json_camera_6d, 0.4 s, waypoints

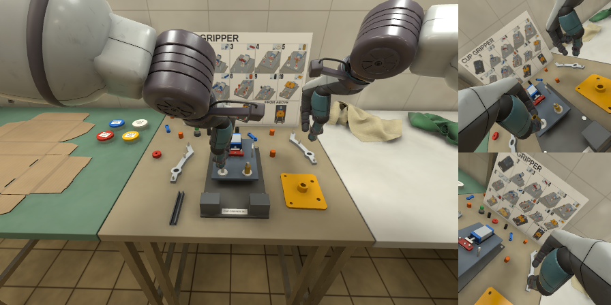R 207 -59 545, 0 80 60, -7 -60 80, 10, tips 21 37 153, 23 80 155, 9 55 93. L -17 10 492, 0 78 63, -20 61 -76, 0, tips 21 -44 153, 24 -73 154, 9 -55 79. Base. Camera 392, 0 -80 -60
{"right": {"position": [0.207, -0.059, 0.545], "rotation": [-0.998, 0.041, -0.053, -0.067, -0.598, 0.799], "gripper": 0.010, "thumb": [0.021, 0.037, 0.153], "index": [0.023, 0.080, 0.155], "middle": [0.009, 0.055, 0.093]}, "left": {"position": [-0.017, 0.010, 0.492], "rotation": [0.980, 0.127, -0.152, -0.198, 0.613, -0.765], "gripper": 0.000, "thumb": [0.021, -0.044, 0.153], "index": [0.024, -0.073, 0.154], "middle": [0.009, -0.055, 0.079]}, "base": [0.000, 0.000, 0.000]}

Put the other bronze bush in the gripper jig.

{"right": {"position": [0.207, -0.059, 0.545], "rotation": [-0.998, 0.041, -0.053, -0.067, -0.598, 0.799], "gripper": 0.010, "thumb": [0.021, 0.037, 0.153], "index": [0.023, 0.080, 0.155], "middle": [0.008, 0.054, 0.093]}, "left": {"position": [-0.017, 0.026, 0.505], "rotation": [0.980, 0.126, -0.152, -0.198, 0.613, -0.765], "gripper": 0.001, "thumb": [0.022, -0.051, 0.151], "index": [0.025, -0.066, 0.152], "middle": [0.009, -0.055, 0.079]}, "base": [0.000, 0.000, 0.000]}
